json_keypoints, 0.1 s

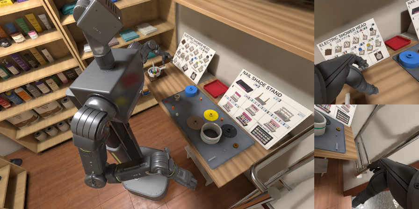R 380 -199 139, 0 0 -100, 100 0 0, 81, tips 13 -10 103, 18 89 104, 3 90 105, -11 90 102, -24 88 86. L 109 624 193, 23 -23 -95, -71 -70 0, 58, tips 13 -4 106, 19 -75 105, 5 -73 106, -8 -34 55, -18 -33 50. Base. Camera 399 -407 925, -26 60 -75, 96 27 -11
{"right": {"points": [379.8, -198.6, 258.6, 329.7, -198.8, 138.5, 430.3, -198.8, 138.7], "thumb": [12.6, -10.4, 103.3], "index": [17.7, 89.0, 104.3], "middle": [3.3, 89.6, 105.3], "ring": [-10.5, 89.9, 102.2], "little": [-23.7, 87.9, 85.8]}, "left": {"points": [81.5, 651.8, 307.0, 81.3, 597.0, 193.3, 136.9, 651.5, 193.6], "thumb": [12.8, -3.5, 105.8], "index": [19.5, -74.6, 105.2], "middle": [4.9, -73.3, 105.6], "ring": [-8.2, -34.2, 55.0], "little": [-17.6, -32.5, 50.1]}, "base": [0.0, 0.0, 0.000]}

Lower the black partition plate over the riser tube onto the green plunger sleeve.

{"right": {"points": [379.7, -198.7, 258.6, 329.5, -198.8, 138.6, 430.1, -198.7, 138.7], "thumb": [12.5, -10.3, 103.3]}, "left": {"points": [164.4, 613.3, 300.4, 160.8, 561.7, 187.2, 215.0, 599.6, 187.5], "thumb": [12.8, -8.4, 104.3], "index": [20.0, -66.2, 105.2], "middle": [4.9, -65.8, 105.6], "ring": [-8.2, -34.2, 54.7], "little": [-17.4, -32.5, 50.1]}, "base": [0.1, -0.2, 0.000]}
